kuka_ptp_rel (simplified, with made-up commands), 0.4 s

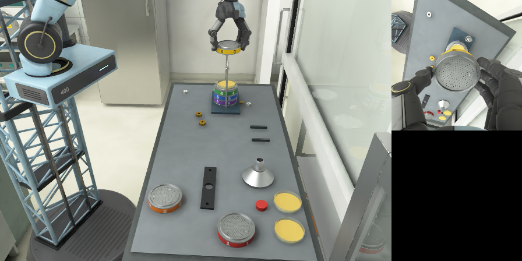R joints -45 34 3 92 -3 55 5, 544 515 292, 0 -2 -100, 71 70 -2, 99, tips 0 -63 176, 30 52 178, 0 60 178, -30 52 178. Torso joints 652. Base. Camera 1009 -757 787, -36 74 -57, 90 43 -1

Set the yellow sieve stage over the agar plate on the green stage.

PTP_REL {A1 0.41, A2 0.76, A3 0.24, A4 0.21, A5 0.30, A6 -1.05, A7 -0.32}
GRIP(84.3)
